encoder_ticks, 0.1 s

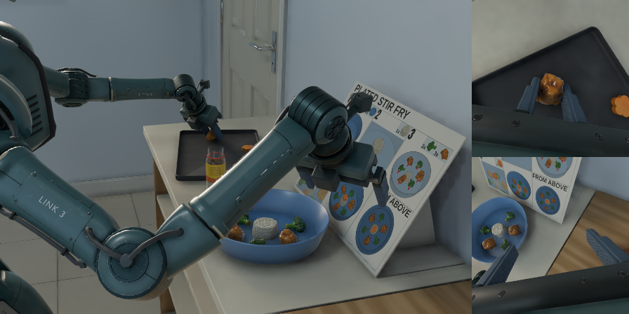R joints 54 40 -17 83 -112 91 -24, 604 -301 220, 47 44 -76, 67 -74 -1, 110. L joints 47 52 -43 62 -139 59 43, 605 554 22, 48 33 -81, 59 -81 2, 33. Torso joints 386. Base. Camera 193 -1068 611, 27 89 -37, 96 -28 1
2658,2499,1850,2987,778,3078,1769,110,2580,2643,1559,2755,461,2716,2542,33,386,0,0,2048

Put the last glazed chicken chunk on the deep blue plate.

2658,2499,1850,2987,778,3078,1770,110,2594,2653,1563,2774,467,2741,2539,26,386,0,0,2048
